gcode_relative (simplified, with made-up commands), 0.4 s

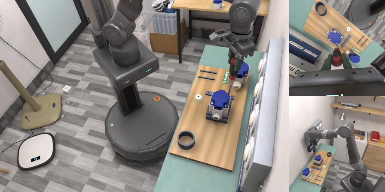R 564 215 1093, 0 0 -100, -97 24 0, 31. Base. Camera 1000 -321 1750, -60 23 -77, 52 84 -15

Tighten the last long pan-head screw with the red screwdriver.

G91 G1 X0.2 Y0.2 Z6.7 A0.0 B0.0 C9.4 S0.0
